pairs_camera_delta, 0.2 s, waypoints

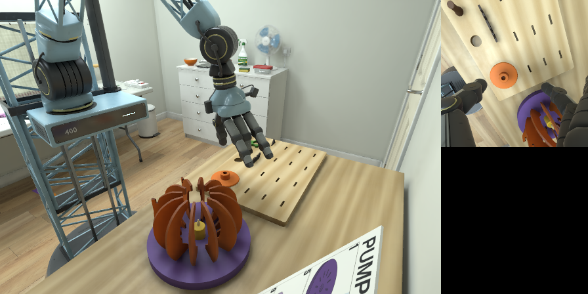R 38 -2 731, 14 88 45, 48 34 -81, 104, tips 0 -65 176, 30 125 157, 0 62 178, -30 125 157. Camera 475, -1 -89 -46

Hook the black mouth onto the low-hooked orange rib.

position x=+12 y=-2 z=+19 rotation rx=-0.3 ry=-15.4 rz=-7.3 grip=+1 thumb thumb_x=+0 thumb_y=+0 thumb_z=+0 index index_x=+0 index_y=+0 index_z=+0 middle middle_x=+0 middle_y=+0 middle_z=+0 ring ring_x=+0 ring_y=+0 ring_z=+0
